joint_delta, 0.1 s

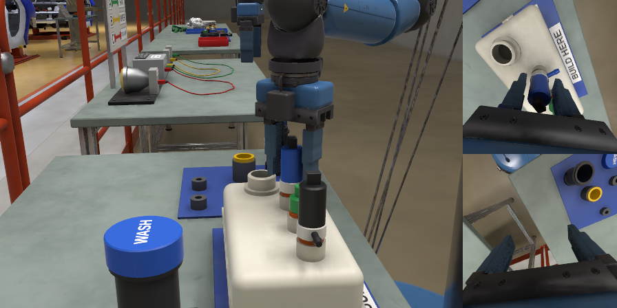R joints -34 18 94 0 -112 34, 459 39 254, 0 0 -100, 0 100 0, 94. L joints 61 12 86 0 -98 6, 292 592 163, 0 0 -100, -92 39 0, 46. Torso joints 845. Base. Camera 219 1256 400, 22 -92 -31, -97 -23 -2

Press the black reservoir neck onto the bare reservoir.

L500500510500490498500 B500500500
